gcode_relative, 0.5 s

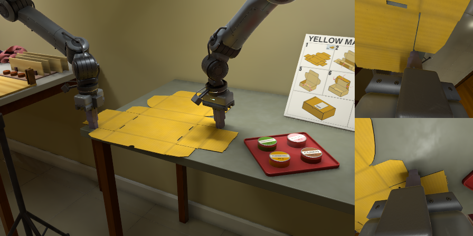R 376 -165 14, 14 0 -99, -3 -100 0, 0. L 128 201 12, 0 1 -100, -98 -18 0, 0. Base. Camera -546 -776 532, 69 60 -41, 64 -77 -5

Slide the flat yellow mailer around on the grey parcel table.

T1 G91 G1 X-53.4 Y-37.4 Z-0.4 A0.1 B3.5 C-5.7 S0.4
T2 G91 G1 X14.6 Y-2.2 Z0.0 A0.1 B-0.1 C-9.5 S0.3
